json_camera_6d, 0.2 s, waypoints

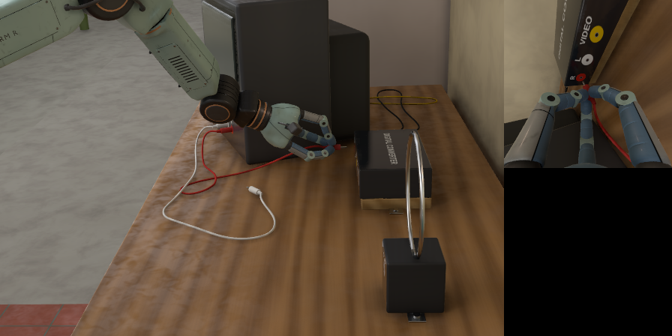R 159 -49 1538, 88 35 32, -47 72 51, 5, tips 0 -8 144, 12 3 145, -11 3 145. Base. Camera 569, -6 -93 -35
{"arm": {"position": [0.159, -0.049, 1.538], "rotation": [0.056, 0.597, -0.800, -0.467, 0.724, 0.508], "gripper": 0.005, "thumb": [0.000, -0.008, 0.144], "index": [0.012, 0.003, 0.145], "middle": [-0.011, 0.003, 0.145]}, "base": [0.000, 0.000, 0.000]}

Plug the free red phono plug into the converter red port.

{"arm": {"position": [0.164, -0.049, 1.537], "rotation": [0.044, 0.598, -0.800, -0.464, 0.721, 0.514], "gripper": 0.000, "thumb": [0.000, -0.006, 0.143], "index": [0.001, 0.001, 0.140], "middle": [-0.001, 0.001, 0.141]}, "base": [0.000, 0.000, 0.000]}
